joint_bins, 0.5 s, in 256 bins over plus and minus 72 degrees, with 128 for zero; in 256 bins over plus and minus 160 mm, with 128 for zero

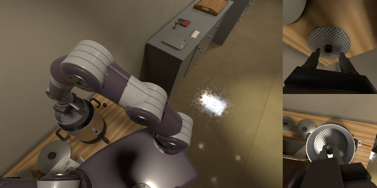R joints -43 39 2 99 -1 22 1, 423 151 358, 22 20 -96, 68 -74 0, 19. L joints 62 72 41 45 11 1 -11, 296 631 49, 17 32 -93, -88 47 0, 62. Torso joints 839. Base. Camera 2 -29 980, 45 -25 -86, -48 -88 0

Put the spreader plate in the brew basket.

128 128 128 128 128 128 128 26 128 128 128 128 130 128 126 169 128 128 128 128
